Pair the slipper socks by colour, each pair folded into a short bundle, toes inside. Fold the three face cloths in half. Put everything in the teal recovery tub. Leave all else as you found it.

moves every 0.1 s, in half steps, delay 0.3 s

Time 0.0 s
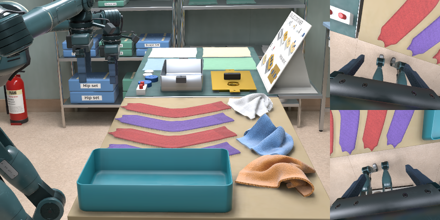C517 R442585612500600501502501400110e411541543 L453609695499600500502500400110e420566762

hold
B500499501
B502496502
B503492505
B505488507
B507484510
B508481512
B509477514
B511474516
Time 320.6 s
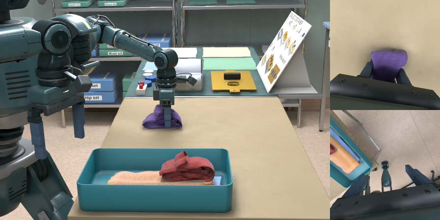C517 R448588485500600500453500412109e389535439 L501636645500600499497499400051e441562687

L500504503501500501497
hold
L499504501501500499497
L499504501501500499500
L499504501501500501497
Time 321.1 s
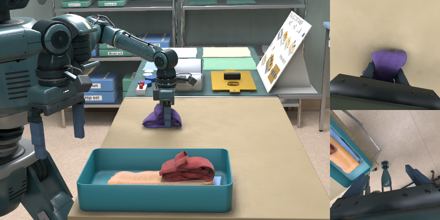C517 R448588485500600500452500412109e389535439 L501636645500600499497499400043e441562687

L500504503501500501500
hold
L500504503500500500497
hold
L499504501500500500497
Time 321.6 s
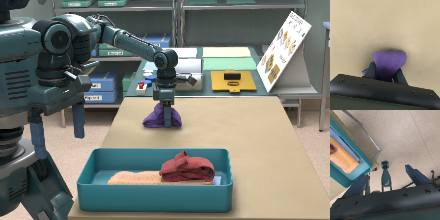C517 R448588485500600500452500412109e389535439 L501635645500600500497500400038e441562687

hold
L499504501503500500497
hold
hold
hold
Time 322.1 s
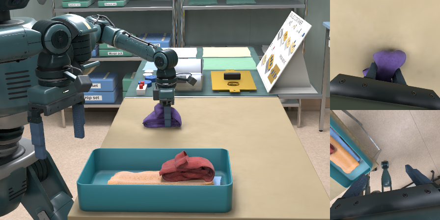C517 R448588485500600500452500412109e389535439 L501636645500600499497499400033e441562687

hold
L500500500500500500500
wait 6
L500502500500500500497
hold
L500502500500500500497
hold
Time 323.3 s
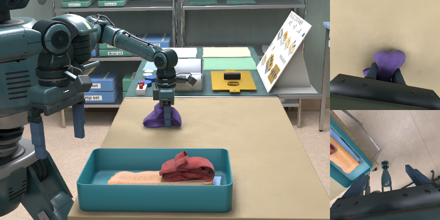C517 R448588486500600500452500412109e389535439 L501635645500600500497500400031e441562687

L501502501500500500497
hold
L500502500500500500497
hold
hold
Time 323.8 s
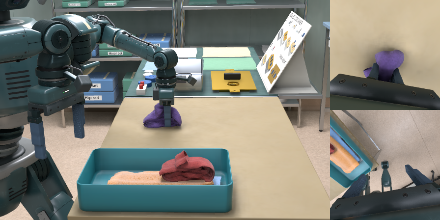C517 R448588485500600500453500412109e389535439 L501635645500600500497500400025e441562687

hold
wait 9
L500490500
L500478500
L500466500
L499458499500500500497
